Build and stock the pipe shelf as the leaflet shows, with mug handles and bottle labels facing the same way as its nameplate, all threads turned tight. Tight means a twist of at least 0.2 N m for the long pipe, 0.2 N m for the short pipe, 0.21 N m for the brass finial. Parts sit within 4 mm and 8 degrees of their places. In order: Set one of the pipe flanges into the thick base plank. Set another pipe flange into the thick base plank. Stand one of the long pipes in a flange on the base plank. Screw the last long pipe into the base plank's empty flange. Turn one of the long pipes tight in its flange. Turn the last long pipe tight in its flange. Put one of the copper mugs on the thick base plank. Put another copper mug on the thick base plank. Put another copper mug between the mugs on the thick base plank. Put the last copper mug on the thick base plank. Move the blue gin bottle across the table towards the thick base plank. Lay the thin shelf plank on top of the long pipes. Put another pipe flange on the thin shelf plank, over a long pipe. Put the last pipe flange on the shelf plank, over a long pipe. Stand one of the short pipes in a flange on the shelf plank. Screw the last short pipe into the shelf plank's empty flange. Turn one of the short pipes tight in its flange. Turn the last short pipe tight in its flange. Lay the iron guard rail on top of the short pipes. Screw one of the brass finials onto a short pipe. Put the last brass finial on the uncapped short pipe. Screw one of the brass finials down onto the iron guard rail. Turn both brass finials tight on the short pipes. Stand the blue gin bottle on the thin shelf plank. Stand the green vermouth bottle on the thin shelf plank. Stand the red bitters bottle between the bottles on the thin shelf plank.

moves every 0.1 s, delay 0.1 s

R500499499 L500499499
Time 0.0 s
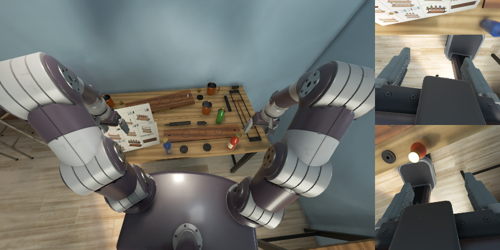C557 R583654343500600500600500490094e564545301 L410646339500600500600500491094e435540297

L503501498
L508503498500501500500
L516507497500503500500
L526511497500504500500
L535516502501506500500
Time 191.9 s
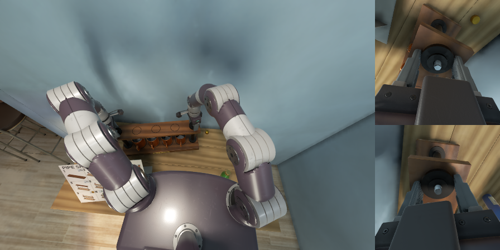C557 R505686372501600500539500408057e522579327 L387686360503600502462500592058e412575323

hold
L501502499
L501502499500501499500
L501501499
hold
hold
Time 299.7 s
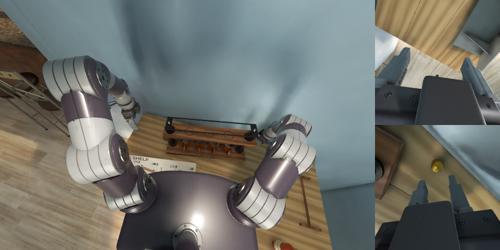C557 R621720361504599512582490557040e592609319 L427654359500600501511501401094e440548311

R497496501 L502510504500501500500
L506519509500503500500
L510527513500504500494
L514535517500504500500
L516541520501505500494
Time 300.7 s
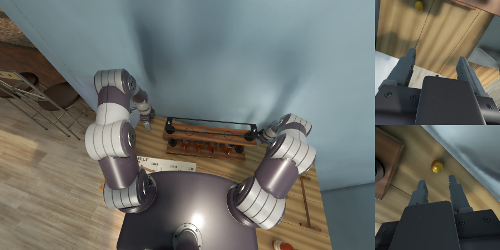C557 R620719361504599512582490557040e591608319 L438685374500600499498499400076e443572333

L517545522501505499494
L517545522501506499500
L516544522502506500493
L514538518502505500500
L512531515502504500494
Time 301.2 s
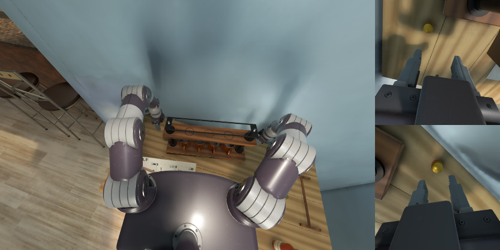C557 R620719361504599512582490557040e591608319 L447709386500600499488499401056e448596344

L508522511
L505513506501501500500
L503506503
hold
L499499500
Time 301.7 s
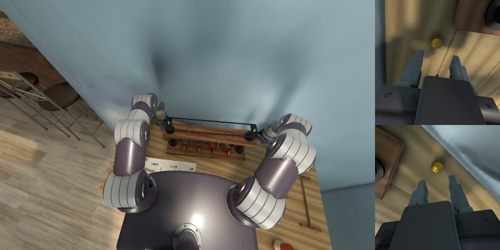C557 R620719361504599512582490557040e591608319 L451720391500600499484499401050e451609347

hold
hold
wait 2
L499499500
hold
hold
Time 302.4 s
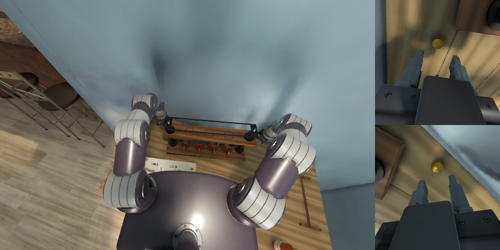C557 R620719361504599512582490557040e591608319 L451720392500600500484500401050e451609347

hold
R499503500 L499503499
R499508501 L500509499
R500517502500499499500 L500518498500501500500
R500523504 L500525498
R499529504 L500529498
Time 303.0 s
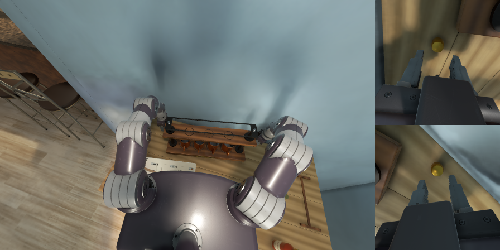C557 R620725362504599512581490557040e591612320 L451725392500600500483500401050e451613347

R500528504 L500529499
R500523502 L500524499
R500517501 L499518499
R499512501 L499512499
R499508501 L499509498
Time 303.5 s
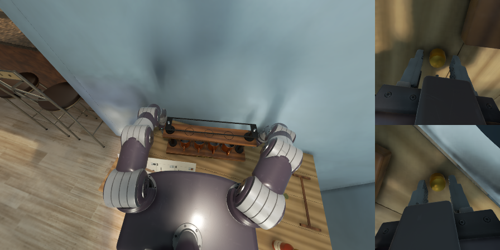C557 R621737363504599512581490557040e591627320 L452738391500600499483499401050e451628346

R500504500 L500504499
hold
R500498499501500500500
R499498499501500500476 L499499499501500499466
hold
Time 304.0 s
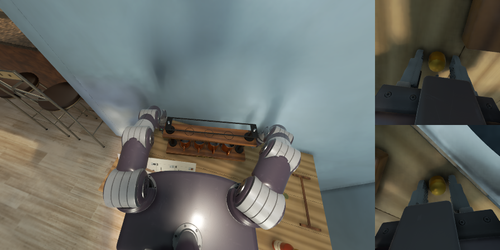C557 R621739364504599513581490557040e590630319 L452740391500600500483500401045e451631345

L499499499500500500500
hold
hold
hold
R499497499 L500494499
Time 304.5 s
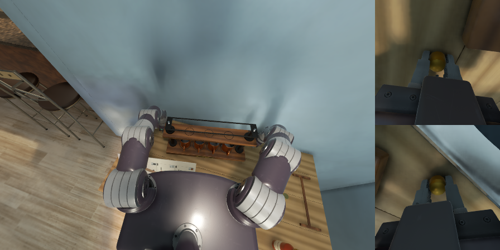C557 R621739364504599513581489557029e591630320 L452740392500600500483500401029e451631345

R499494499 L499487499
R499487498 L499476500
R498482496 L499467499500498500500
R499475496 L500463502500489500500
R498473495 L500464504499479500500
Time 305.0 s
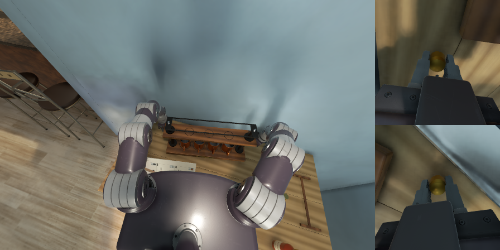C557 R620734363504599513581489557029e591624320 L452730392500600501486501401029e451621346

R498473495 L499465507499470499500
R497476495 L499466508499464499500
R497477495499499500500 L499465509499461500500
R495476494499497500500 L499464509500461500500
R494472496499495500500 L499464509500461500500
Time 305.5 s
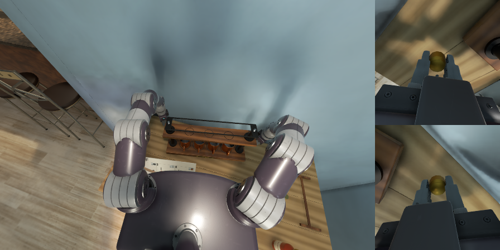C557 R619721361504599513581489558029e591610319 L452712396500600500544500410029e451606347

R492469496499493501500 L499465509500462499500
R491464497499492501500 L500465510500461499500
R489463497498491500500 L500466508499461500500
R489461497498491500500 L500466507500462500500
R490461496498491500500 L500466505500461500500
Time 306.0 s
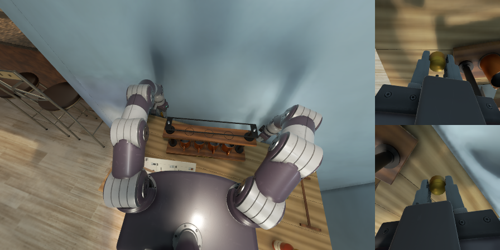C557 R615704360503599511572490569029e588594318 L452694401500600500592500461029e451595346

R490461496499491501500 L502468501500461499500
R489461496499491501500 L503469498500461499500
R489460497498491500500 L505471494500461500500
R490461497498491500500 L506473490499462500500
R490461497498491501500 L508475485500462499500
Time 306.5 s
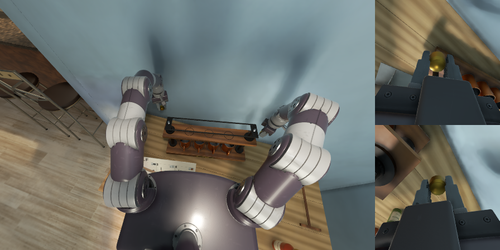C557 R610684358501600509560492580029e583577314 L454678401500600500595500531029e452584343

R490461496499491501500 L509476481500462499500
R490461496499491500500 L511478477500461500500
R489461496498490500500 L512479474499461500500
R486462496498489500500 L512480472499461499500
R483466494498488501500 L512480472499461499500
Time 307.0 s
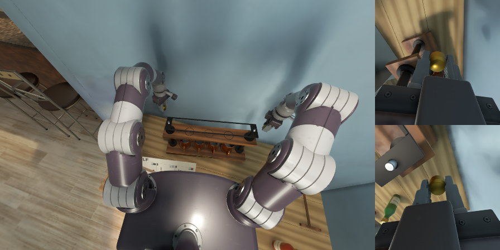C557 R605665357500600507545493589029e577564308 L459667391500600500553500585029e455570335

R480475492498483501500 L512480472499461500500
R479483492498476502500 L513481471500461500500
R477490490498473503500 L511483470500461499500
R476492490498473503500 L508485470499461499500
R475494489498474502500 L504489468499461499500
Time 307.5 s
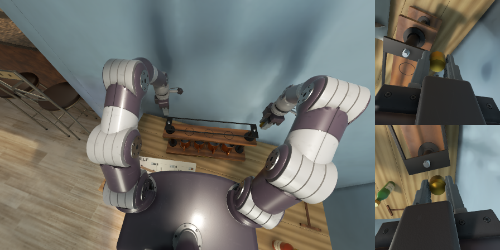C557 R594655352495600503509497600029e570556303 L466657376500600501484499599029e458557324

R477496490498477502500 L500493467499462500500
R480497492499483501500 L497497469499466500500
R484499495499489501500 L496498474499472500500
R489500498500494501500 L497499481500480500500
R492501500 L498499488500487500500
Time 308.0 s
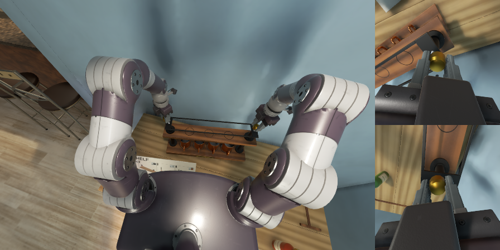C557 R584654349493600499477500597029e565553302 L466655361500600500431500572029e458549314

R496500500500499500500 L499500494
L499499497
R500499499500500500500 L499499499500500500500
hold
hold
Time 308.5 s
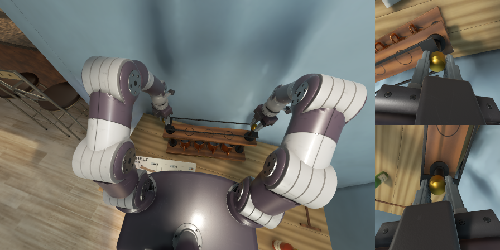C557 R583655349492600498476500597029e565553302 L465655359500600500425500567029e457548311

R499498499
hold
R498498498
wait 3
R501499500 L500499499
R503501500 L502501500
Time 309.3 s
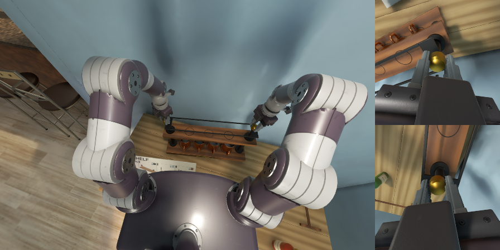C557 R583654349492600498476500597029e565553302 L465655359500600500425500567029e458548312

R504502500 L503502502
R504502500 L503502503
R504502500 L503502502
R504502500 L503502502
R504502500 L503502502
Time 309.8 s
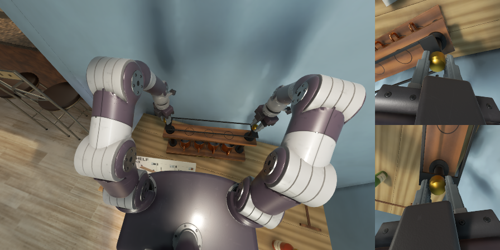C557 R585656350492600498476500597029e566554303 L467657361500600500425500567029e458549313

R504502500 L503502502500500499500
R503502500 L502503502
R502503500 L502504501
R502504500 L501504501
R501504500 L501504501
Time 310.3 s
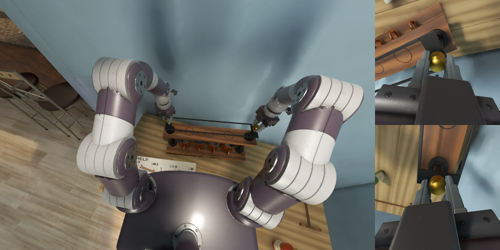C557 R587658351492600498476500597029e567555304 L468659362501600499425501567029e459551315

R501504499 L501504500
R501504499 L500504499
R500504499 L500505499
R499504499 L499505499
R499503499 L499503499
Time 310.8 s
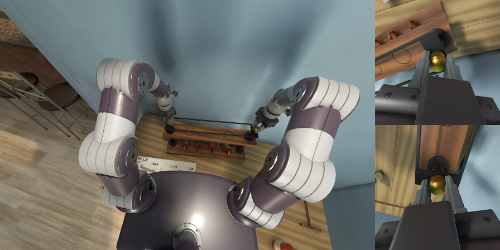C557 R588661351492600498476500597029e568557305 L469662363501600499425501567029e460553317

L499501499
hold
hold
R499500499500500500514
hold
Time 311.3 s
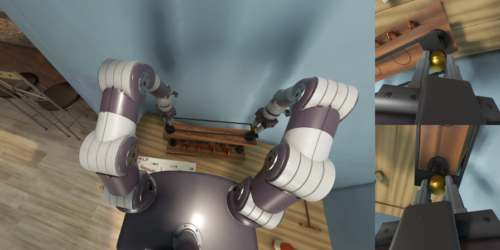C557 R588661351492600499476500597029e569558306 L469663363501600500425501567029e460553318

hold
hold
R500500499500500499500
R499501499501500497500
R498501499501500496500
R498501499501500495500
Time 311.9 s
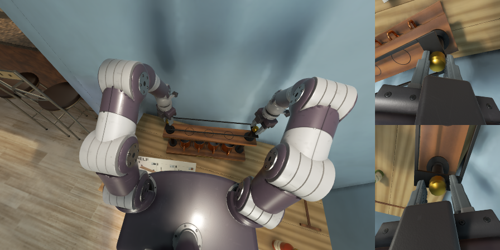C557 R588662351494600499476500597043e568558306 L469663363501600500425501567029e460553318

R499500499501500496500
hold
R499499499500500499500
hold
R499499499500500500473
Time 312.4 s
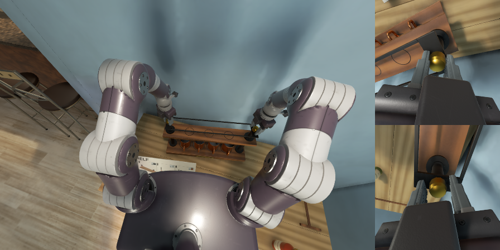C557 R587663351499600500476500597043e566557306 L469663363501600500425501567029e460553318

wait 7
R500500499
hold
hold
R500500499500520500500 L500500499500521500500
R500500499500541500500 L500500499501543500500
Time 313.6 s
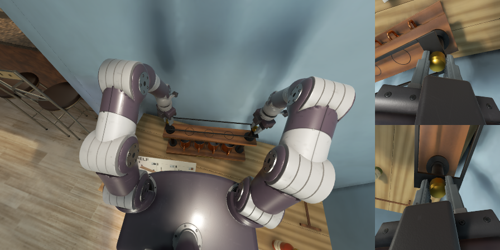C557 R587663351499600500476500597029e567557306 L469663363501600500425501567029e460553318

R500500499499550500500 L500500499501553500500
R500500499499551500500 L500500499501554500500
R500500498499551500500 L499500499501554500500
R500500498499551500500 L499500499501554500500
R500500498499549500500 L499500499501554500500
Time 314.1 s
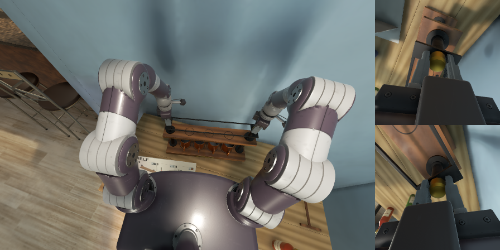C557 R587663351499600500557500582029e567557306 L469663363501600499504501600029e460553318

R500500498499550500500 L500500499501554500500
R500500498499551500500 L500500500501554500500
R500500497499551500500 L500500500501554499500
R499500497499550501500 L500500500501554499500
R499500497499549501500 L500500500501553499500
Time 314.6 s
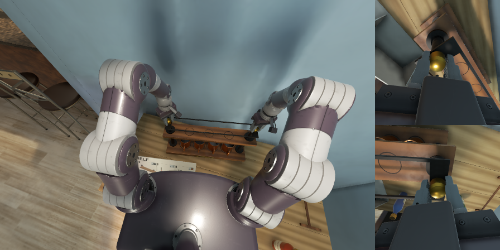C557 R588663351500600500600500505029e567557306 L469663363500600498585500552029e460554318

R499500497499550501500 L500500500501554499500
R499500497499550501500 L500500500501553499500
R498500498499550501500 L500500500501553499500
R498500498499551501500 L500500500501554499500
R498500498499550500500 L501500500501554499500
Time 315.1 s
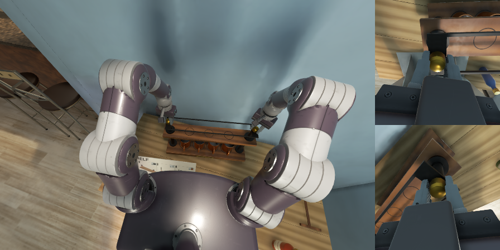C557 R588663351499600500565500424029e567557306 L469663363500600499591500459029e460554318

R498500498500550500500 L501500500500553499500
R498500498500550500500 L501500500500554499500
R498500498499551501500 L501500499500554499500
R498500499499550501500 L501500499500553499500
R498500499500550500500 L501500499500554499500
